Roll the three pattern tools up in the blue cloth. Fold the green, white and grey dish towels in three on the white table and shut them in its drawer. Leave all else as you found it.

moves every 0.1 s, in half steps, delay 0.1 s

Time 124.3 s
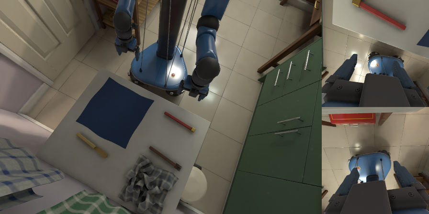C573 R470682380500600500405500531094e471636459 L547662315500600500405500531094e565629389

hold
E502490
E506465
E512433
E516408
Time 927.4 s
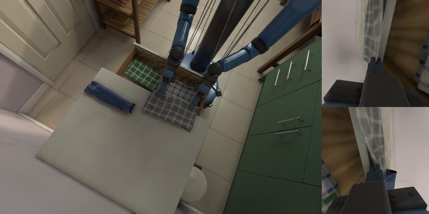C573 R514682321466537414486407465003e554658449 L555683304451538421520593532004e652658391

R504476507513500495500 L503472505510500493500
R505468509517502494500 L505468509513500491500
R504464512520502492500 L503464510519500488500
R504466512524500490500 L502462508522500486500
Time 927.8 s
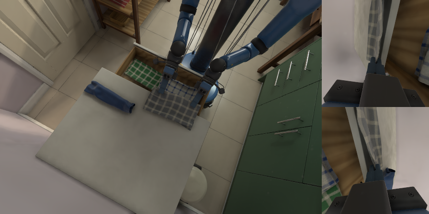C573 R514676323467548419482412456003e554658448 L555677306454547425526588540004e651659391

R504464512526500489500 L501462506524500485500
R504462512528500488500 L501460506526500485500
R505462513530500489500 L501460506528500484500
R503464514532500488500 L499460507528500481500
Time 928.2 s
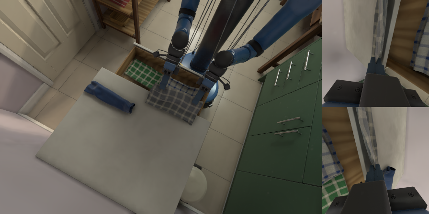C573 R515668326472566430475425439003e552659440 L555668308460566436535576555004e643659386

R505464513529500487500 L500462509527500482500
R502464513528500488500 L502464508526498485500
R502464513529500490500 L502466508526498485500
R502466513527500491500 L500466509523500484500
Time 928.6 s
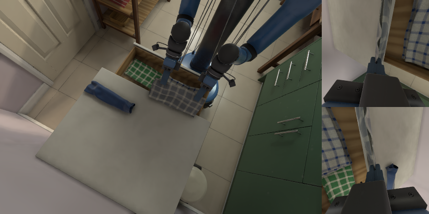C573 R516661329478580444470440426003e547658425 L555661309468580449543560568004e630656377

R504472512522500491500 L502472508519500488500
R502480508516500492500 L501480506513500491500
R500488504 L502488504508500494500
hold
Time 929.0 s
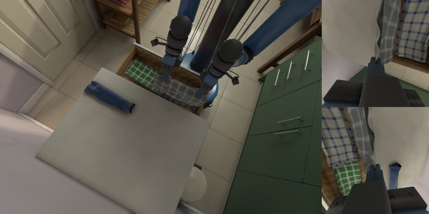C573 R517654331483589458467455417003e544655413 L556655311476589461548546575004e620653369

R501500502503500501500
hold
R502500499500500500500
hold
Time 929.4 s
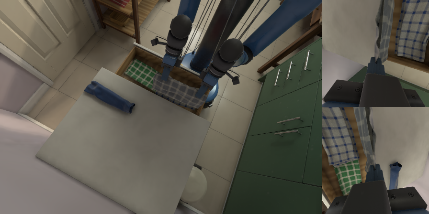C573 R517654331483590460466457416003e543655412 L556654311477590463548544576004e619652369

hold
hold
hold
hold
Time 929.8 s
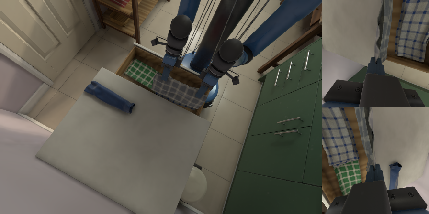C573 R517654331484590459466456417003e543655412 L556654311477590462548544576004e619652369

hold
hold
hold
hold
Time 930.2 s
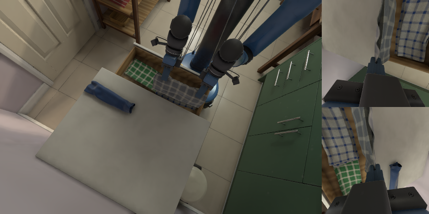C573 R517654331484590459466456417003e543655412 L556654311477590462548544576004e619652369

hold
hold
hold
hold
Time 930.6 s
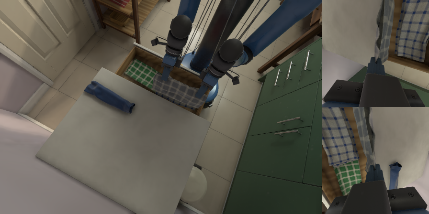C573 R517654331484590460466456417003e543655412 L556654311477590462548544576004e619652369

hold
hold
hold
hold
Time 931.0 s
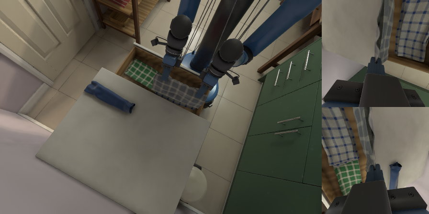C573 R517654331484590459466456417003e543655412 L556654311477590462548544576004e619652369

hold
hold
R501510502 L501512502
R502524504 L502524504
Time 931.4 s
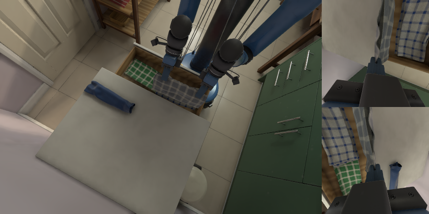C573 R517654331484590459466456417003e543655412 L556654311477590462548544576004e619652369

R503540505 L504538507502500499500
R505548504502500499500 L504548507503498501500
R505552506 L505554506503498501500
R505552506 L505554506
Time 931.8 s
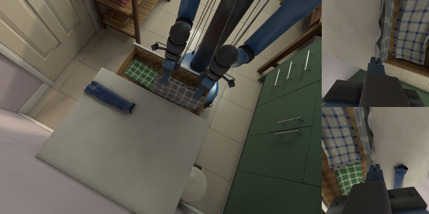C573 R517664332484590460466457416003e545656417 L556664312477590463547543577004e624654372

R503546505 L505546506
R503538505 L504540507
R504532507 L504538507
R505532509 L505534509
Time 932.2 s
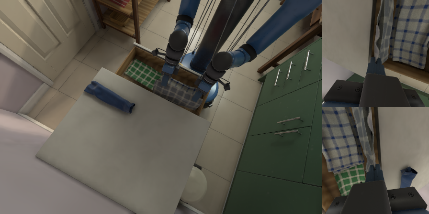C573 R518674333484590460466457416003e547658424 L557674314477590464547543577004e629656375

R506528512502500499500 L507528514502500499500
R510522520504500498500 L509524518504500498500
R511518521504500498500 L511520521504500498500
R512516523504500498500 L512518523504500498500
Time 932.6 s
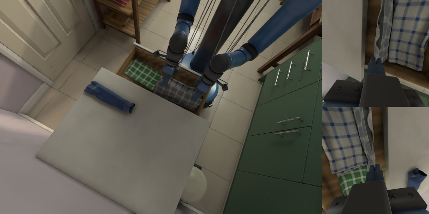C573 R520679336485591462466459415003e548658429 L559680317478591465548541578004e632657378

R513518525505500497500 L513520525505500497500
R515522528505500497500 L515524528504500495500
R516528530507500496500 L516526530506500495500
R516528530508500498500 L516528530507500496500
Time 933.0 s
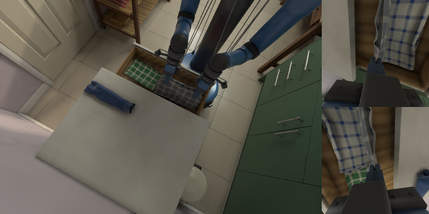C573 R523684342486593465465463414003e550659434 L562685323480593468549537579004e636658381

R516530530508500498500 L514530531507500496500
R516530530507500496500 L514530531507500496500
R516528530507500496500 L516530530507500496500
R516528530507500496500 L516528530507500496500
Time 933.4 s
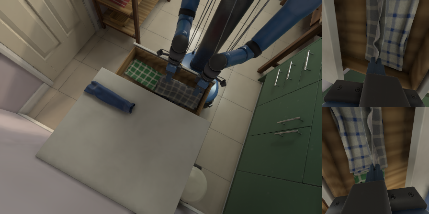C573 R526691349488595471464469412003e551659440 L565692329483595473550531581004e640658384

R516528530507500496500 L516528532506500495500
R516528530507500496500 L516528530506500495500
R512522523506500499500 L512522523505500497500
R508516516504500500500 L508516516504502498500
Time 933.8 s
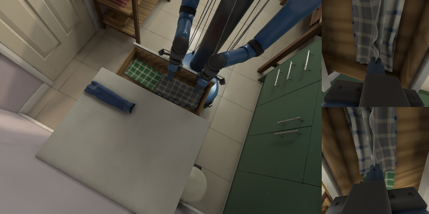C573 R530697356491597476464474411003e553658445 L569698336487597478551526582004e644659387

R505508509 L505508509
R502502504 L502502504502500499500
hold
hold
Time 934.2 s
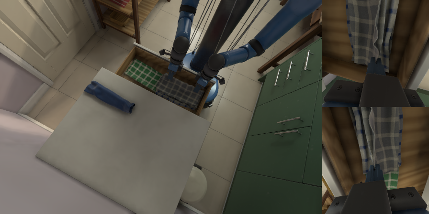C573 R531699357491597477464475410003e553658447 L569700338487597479551524582004e646659388

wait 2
R500500500502500499500 L500500500
R502502504504500498500 L502504504502500499500
R504506507504500498500 L504506507504500498500
R505508506505500497500 L506508508505500497500
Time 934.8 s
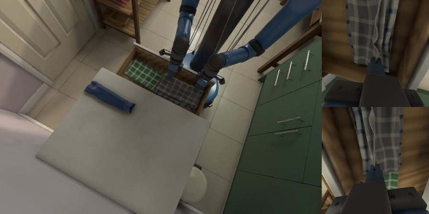C573 R531699357491597478463477410003e553658446 L570700338487597480551524583004e646659387

R505508506505500497500 L506508508505500497500
R505506506505500497500 L505508506505500497500
R505506509505500497500 L506508508505500497500
R505506509505498497500 L506506508505500497500
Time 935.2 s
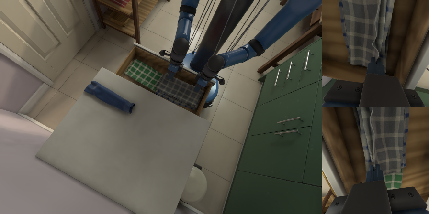C573 R532701359493598482463481409003e553658446 L571702340489598484552519583004e646659387

R505508509507498496500 L506508508504500495500
R504508507507500496500 L505508506504500495500
R504506507506500499500 L505508506505500497500
R505504506504500500500 L503506505505500497500
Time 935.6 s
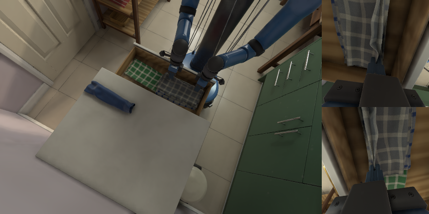C573 R533703361496599487463486408003e553658445 L572704341492599487552515584004e645659387

R504502503 L502502504
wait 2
L500498500
R501498502500500500508 L501498502500500500507
L501498502
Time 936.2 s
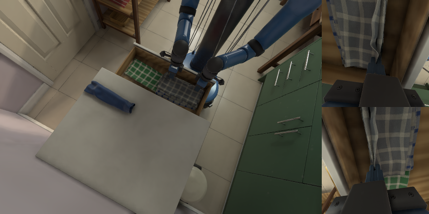C573 R533703361496599489463488408003e553658445 L573705342493599490552512584004e645659387

R499498503500500500513 L501498502500500500513
R499498503 L501496502
R501498502500500500515 L501496502500500500512
R501498502 L501498502
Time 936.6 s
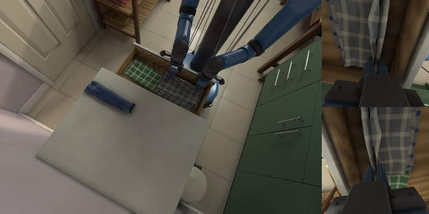C573 R533703362496599489463488408016e553658445 L573704342493599490552512584017e645659387

R501496502500500500505 L501498502500500500505
R501494502 L501494502
R502492504 L504490503
R502484504 L505484504498500501500
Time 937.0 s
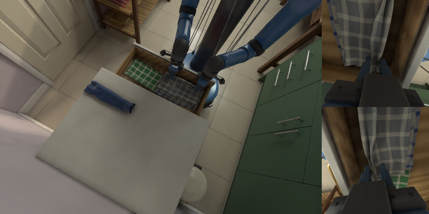C573 R534702362496599489463488408027e553658446 L573703343493599490552512584027e646659387

R503476505498502501504 L503478505498500501504
R503474505 L503476505498500501500
R498472505496500502503 L504472503498500501503
R487460502490500503500 L505458493493500504500
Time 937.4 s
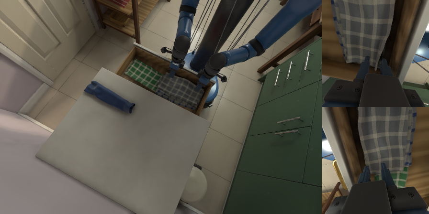C573 R534698363495599488462487408031e553658447 L574699344493599489552514584031e646659388

R476448501487500505503 L507442483486500507503
R466438499483500506500 L510434477483500511500
R460434500480500508503 L510430472481500512503
R459432499479500511500 L511428469481500512500
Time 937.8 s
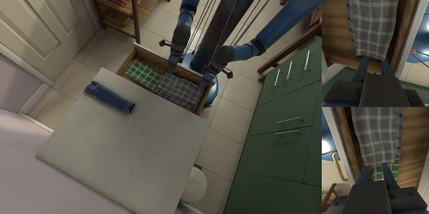C573 R529686364492597478463477410037e554658448 L575687341487597480551524582037e648659389

R461438498480500510500 L510432472483500511500
R477462498 L507460483489500505500
R493488499496500502500 L502488495
hold
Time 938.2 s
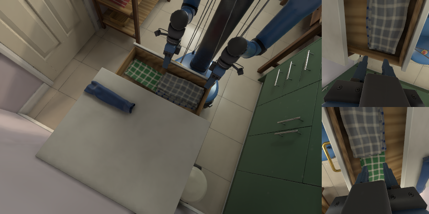C573 R522674364486593466465463414040e555658449 L577674335480593469549537579040e649659389

hold
L500500500498500501500
hold
B496500500
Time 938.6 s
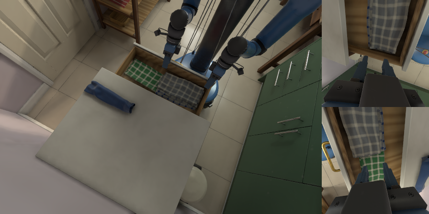C573 R521674363486593465465462414040e556658449 L577674335480593468549538579040e649659389

B484500500
B469500500
B455500500
B448500499
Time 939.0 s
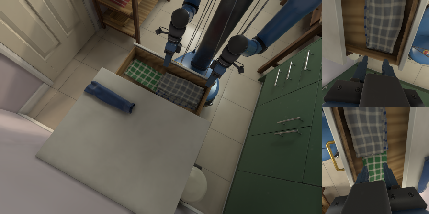C573 R524675368486593466465463414040e559658455 L580675340480593469549537579040e652659395

B448499499
B455499500
B467500500
B483500500
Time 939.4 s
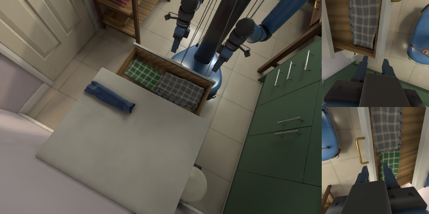C573 R535674391486592465465462414040e569658475 L591673362480592467549538578040e662659416

hold
hold
hold
hold
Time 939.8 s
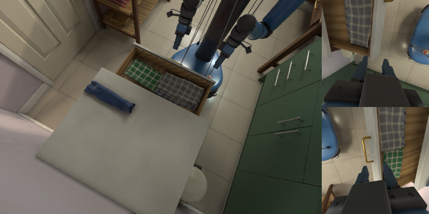C573 R536674393486593465465462414040e571658479 L592674365480592468549538578040e664659419

hold
hold
hold
hold
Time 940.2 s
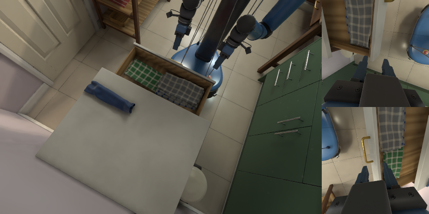C573 R536674394486593465465462414040e571658479 L592674365480592468549538578040e664659419

hold
hold
R505510506493502504500
R511524512488502506496
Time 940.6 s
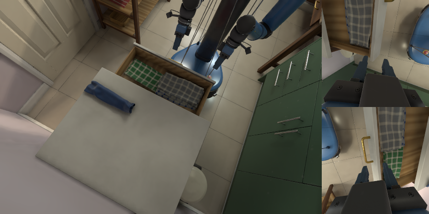C573 R536674393486593465465462414040e571658479 L592674365480593468549538578040e664659419

R518540518480504508500
R521550519472506512493
R521552519472506512500
R518552513474504511493
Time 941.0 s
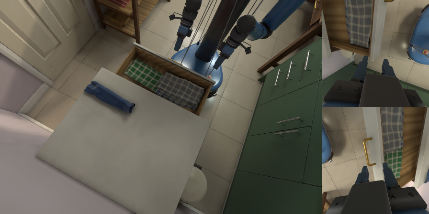C573 R540682396478585453465448422038e576653498 L592674365480593468549538578040e664659419

R512550501480504508500
R504548491485504506500
R501546484488502506500
R500544482489502506497
